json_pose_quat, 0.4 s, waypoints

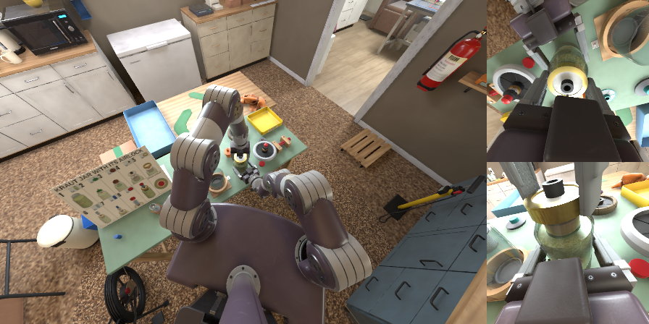R 458 158 85, 64 73 -25, 75 -66 0, 90. L 463 164 166, 1 0 -100, -26 97 0, 72. Base. Camera 8 19 938, 48 14 -87, 27 -96 0
{"right": {"position": [0.458, 0.158, 0.085], "rotation": [0.252, -0.721, -0.327, -0.557], "gripper": 0.090}, "left": {"position": [0.463, 0.164, 0.166], "rotation": [0.003, -0.129, 0.992, 0.000], "gripper": 0.072}, "base": [0.000, 0.000, 0.000]}

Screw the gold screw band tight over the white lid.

{"right": {"position": [0.457, 0.158, 0.085], "rotation": [0.254, -0.717, -0.331, -0.558], "gripper": 0.079}, "left": {"position": [0.463, 0.165, 0.167], "rotation": [0.004, -0.121, 0.993, -0.001], "gripper": 0.088}}
